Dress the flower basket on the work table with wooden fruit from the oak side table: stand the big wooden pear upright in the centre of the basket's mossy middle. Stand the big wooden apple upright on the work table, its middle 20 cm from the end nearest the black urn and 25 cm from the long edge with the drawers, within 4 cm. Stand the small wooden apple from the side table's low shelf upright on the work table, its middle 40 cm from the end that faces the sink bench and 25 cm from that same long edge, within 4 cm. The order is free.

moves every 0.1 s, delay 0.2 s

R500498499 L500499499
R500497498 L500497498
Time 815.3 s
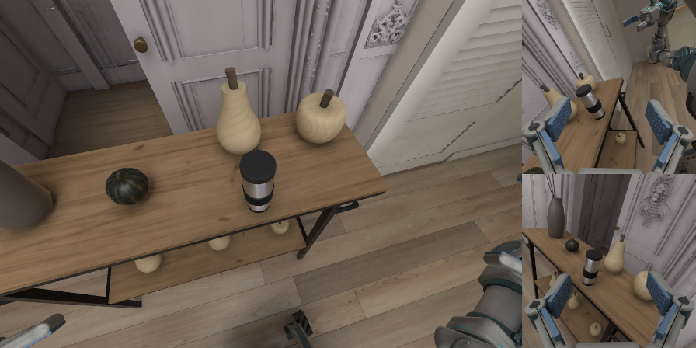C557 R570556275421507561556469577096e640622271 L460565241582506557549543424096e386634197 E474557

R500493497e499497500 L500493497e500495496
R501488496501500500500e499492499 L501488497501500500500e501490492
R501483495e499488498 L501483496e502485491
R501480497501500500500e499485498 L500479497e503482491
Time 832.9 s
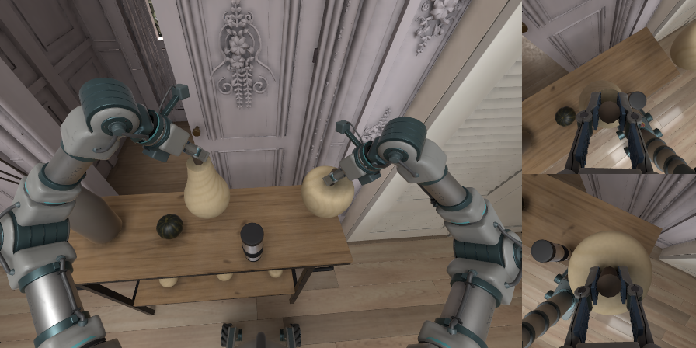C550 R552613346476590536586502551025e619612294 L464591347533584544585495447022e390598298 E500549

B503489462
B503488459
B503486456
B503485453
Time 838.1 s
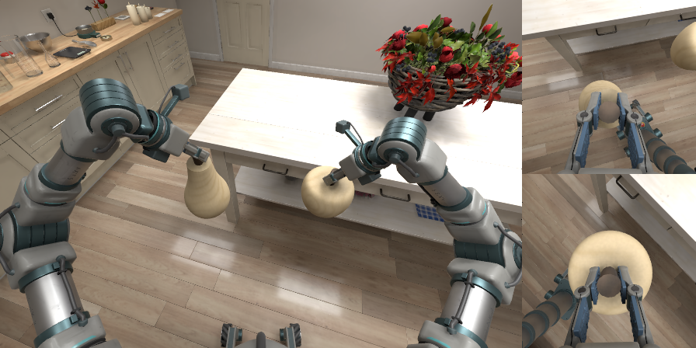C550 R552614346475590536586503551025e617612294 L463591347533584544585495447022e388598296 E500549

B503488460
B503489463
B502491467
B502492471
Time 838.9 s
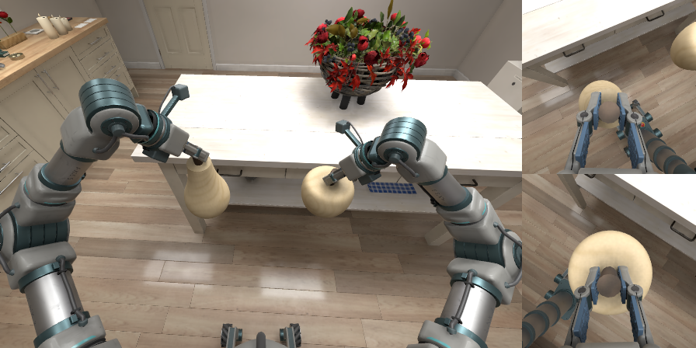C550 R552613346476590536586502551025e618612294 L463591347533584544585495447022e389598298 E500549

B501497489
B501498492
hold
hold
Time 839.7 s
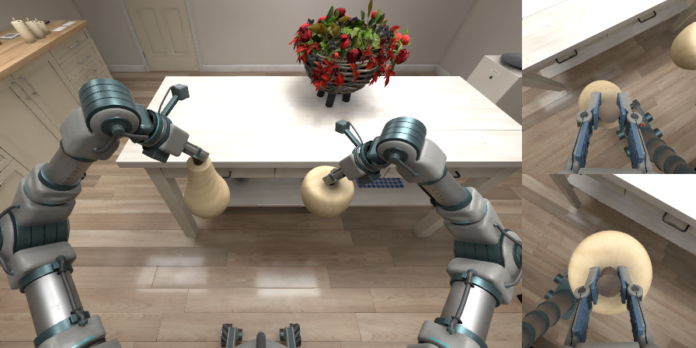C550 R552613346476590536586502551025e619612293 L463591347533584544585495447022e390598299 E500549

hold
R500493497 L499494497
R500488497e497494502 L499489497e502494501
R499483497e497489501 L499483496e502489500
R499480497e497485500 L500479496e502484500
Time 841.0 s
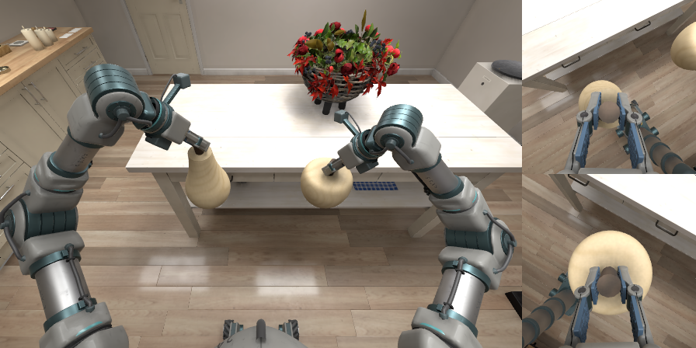C550 R552611353476590537586502552025e617613299 L463589354533583544585495447022e392598305 E500549

R500476498e497479501 L499475498e503479501
R499475498e498479501 L499475497e503479501
R499476498e498479501 L499477497e502480500
R500478497e498481501 L499478498e502481501
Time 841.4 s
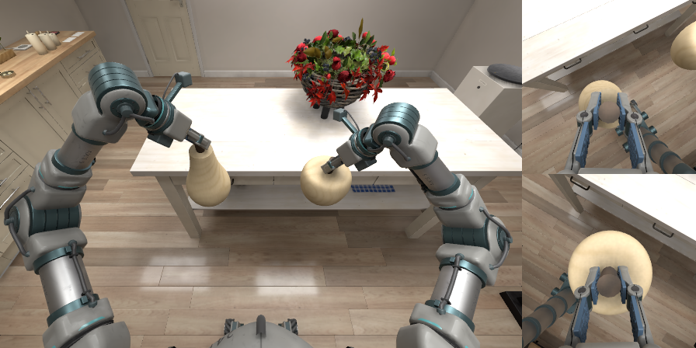C550 R552612355476590537586502551025e617613301 L463589356533584544585495447022e392599307 E500549

R500477497e498481501 L499477498e502480501
R500475498e498479501 L500475497500500500500e502478501
R500474497e497478502 L500474497e503478501
R500478497e498481501 L499478497e502481501
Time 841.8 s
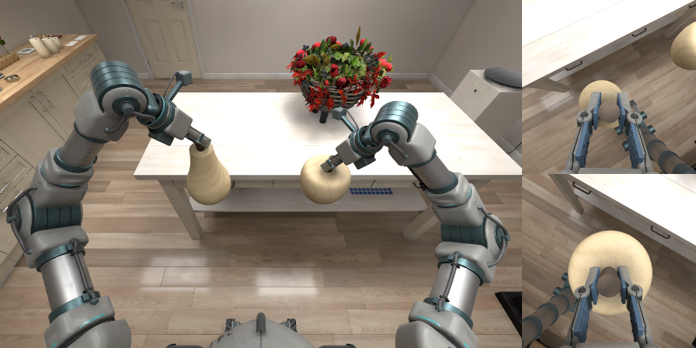C550 R552612357476590537586502552025e617613302 L463589357533584544585495447022e392599308 E500549

R500479497e498482501 L499479497e501483501
R500477498e498480502 L499477498e502481501
R500476498500500500500e497480502 L500477498e503480502
R500476497e497480502 L500476497e502480502
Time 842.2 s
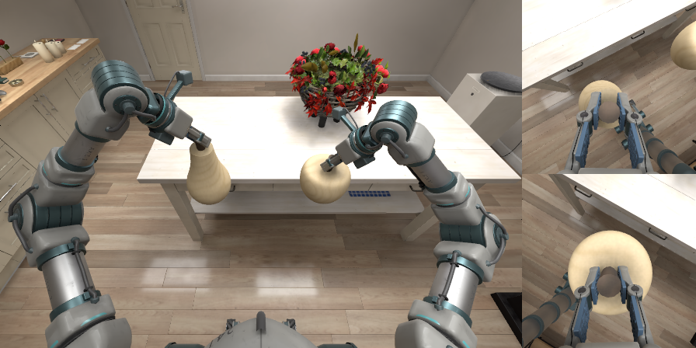C550 R552612357476590537586502551025e617614303 L463589358533584544585495447022e393599308 E500549

R499475497e498479502 L499475497e502479501
R499477497e498480501 L499477496e502481501
R500480497e498484501 L499480496e502484502
R500482497e499485501 L500482497e501484501
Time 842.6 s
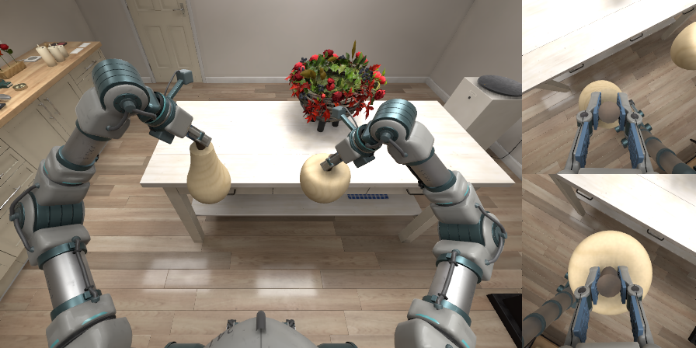C550 R552611358476590537586502551025e616613303 L463589359533584544585495447022e393599309 E500549

R500485498e500486501 L500485498e500486501
R500489498e499492501 L499489497e499494501
Le502497502
L499497497
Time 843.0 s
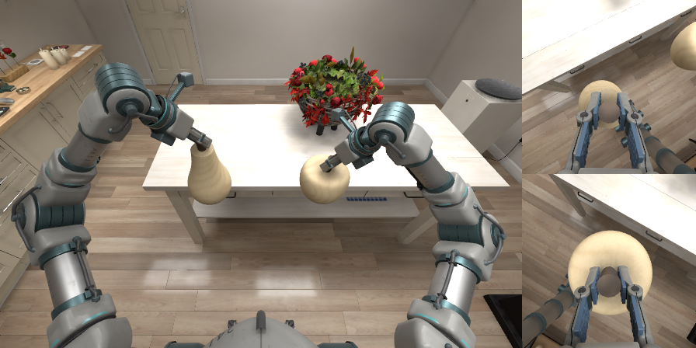C550 R552614358476590537586502552025e617614303 L464591359533583544585495447022e393600309 E500549

hold
R500495497
hold
L499493497
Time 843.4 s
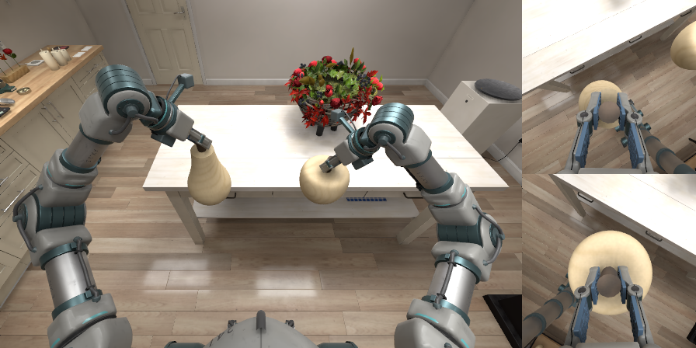C550 R552614358476590536586502551025e617614303 L463591359533584544585495447022e393600309 E500549

L497485498500500500500e502488498
L495476500e502480495
L493466502e505475495
L492458503501500499500e508470494
L490453503e509465491
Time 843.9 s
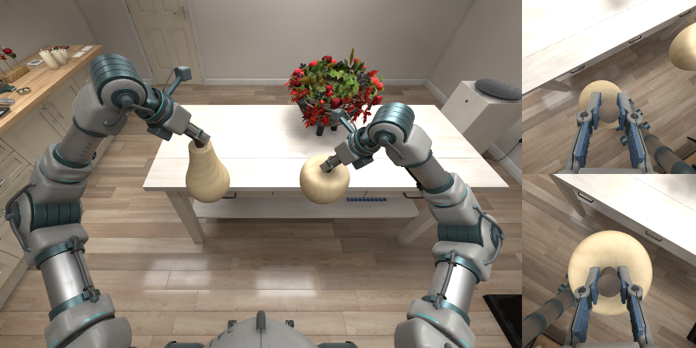C550 R552613358476590537586502551025e617614303 L462586359533584543585494447022e393595308 E500549

L490453503e512466491
L491457502501500499500e515470493
L492463502e514474493
L494471501e513480495
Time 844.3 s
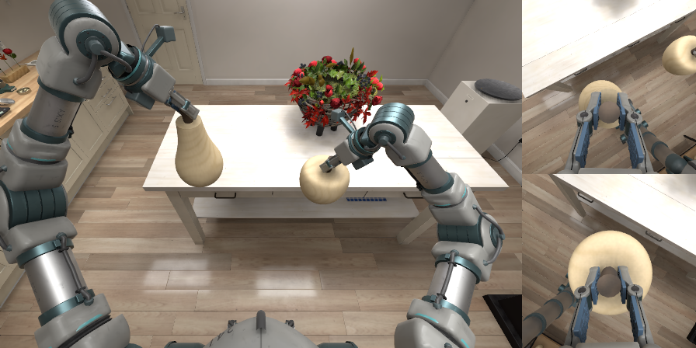C550 R552614358476590537586502551025e617614303 L459569362533584543584494447022e397580304 E500549

L496479500e510488498
Le507495501
L499495497
L499497497
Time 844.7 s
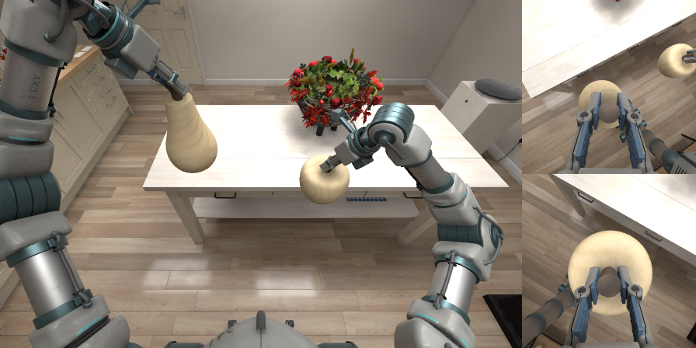C550 R552614358476590537586502551025e617614303 L456557364534584543584493446022e402571301 E500549

hold
hold
B503498499
B507496497
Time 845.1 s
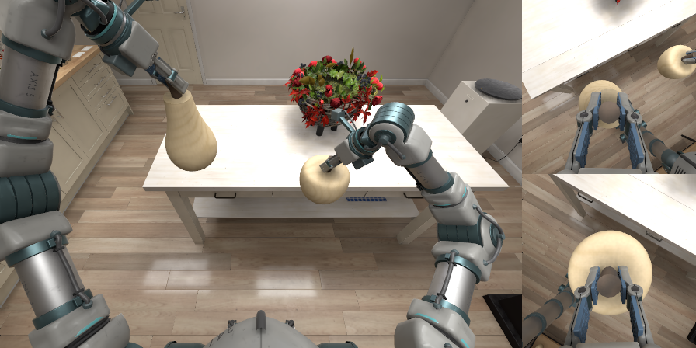C550 R552613358476590537586502551025e617614303 L456556364534584543584493447022e402571301 E500549

B512493495
B517490493
B522487491
B527484489
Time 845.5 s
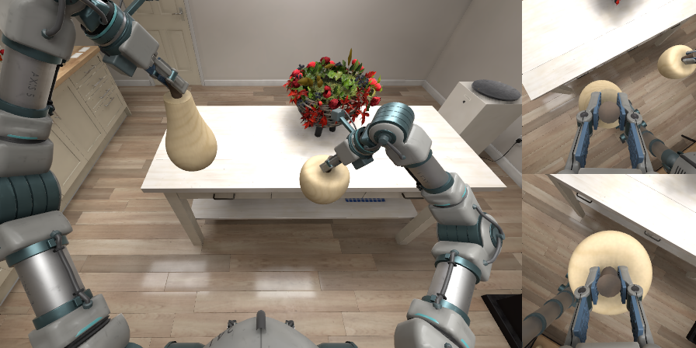C550 R552613358476590537586502551025e618614304 L456556364534583543584493447022e403571303 E500549

B531481487
B535479485
B539477483
L502496497500500500500 B543475482
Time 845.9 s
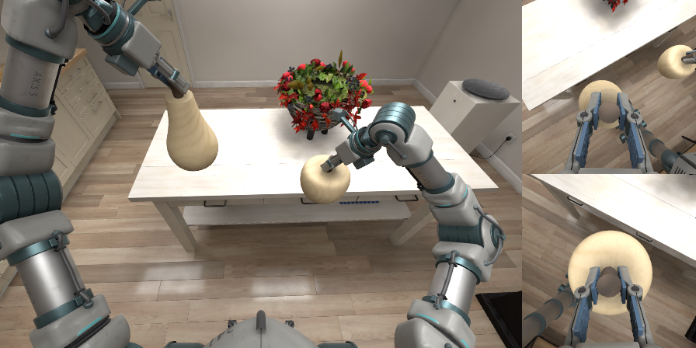C550 R553613358476590537586502551025e619614303 L457556364534583543584493447022e405571302 E500549

B546473481
B549471479
L501497498 B551469478
B554467477
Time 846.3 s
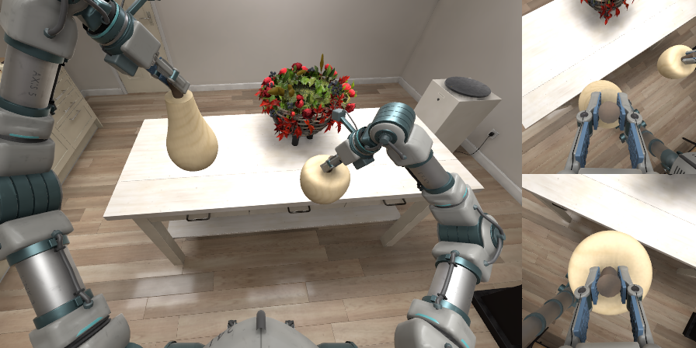C550 R553613358476590537586502551025e618614303 L457556364534584543584493447022e404571302 E500549

B557465476
B559464475
B560463474
B561463474
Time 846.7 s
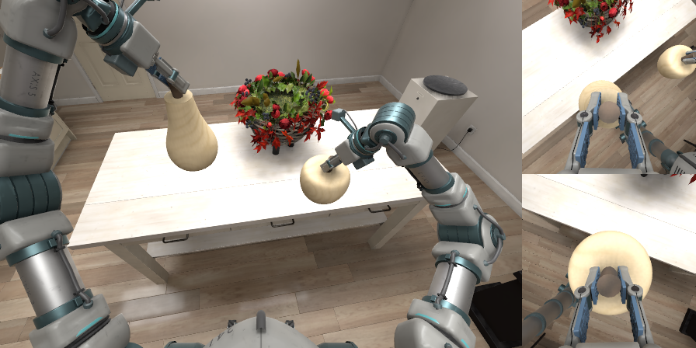C550 R553613358476590537586502551025e619614303 L457556364534583543584493447022e404571302 E500549

B562462474
B562462473
B562462473
B562463474
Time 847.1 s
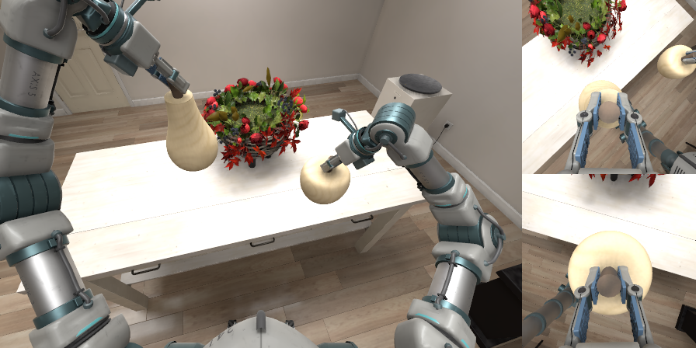C550 R553613358476590536586502551025e618614302 L457556364534584543584493447022e403571301 E500549

B561463474
B560463474
B559464475
B558465476
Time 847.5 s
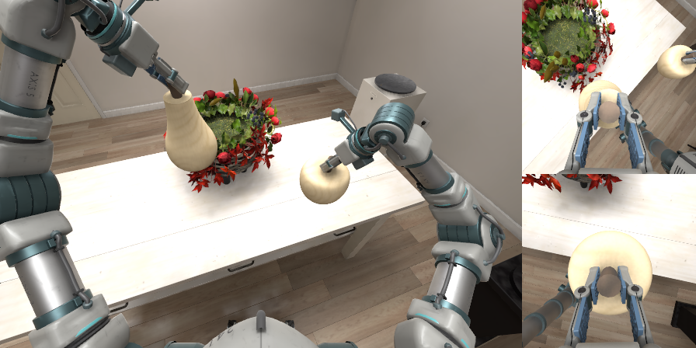C550 R552613358476590537586502551025e617614303 L456556364534584543584493447022e403571301 E500549

B555466477
B552468477
B549470479
B547472480
